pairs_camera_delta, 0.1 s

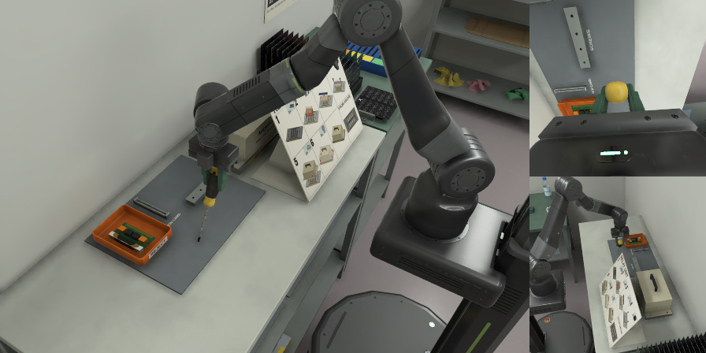R -122 14 1131, -6 74 67, 87 37 -34, 32. Base. Camera 934, 5 -74 -68

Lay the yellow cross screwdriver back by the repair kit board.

position x=+13 y=+7 z=+41 rotation rx=+0.7 ry=+0.3 rz=-0.3 grip=-4 | base forward=+0 left=+0 turn_left=+0.0
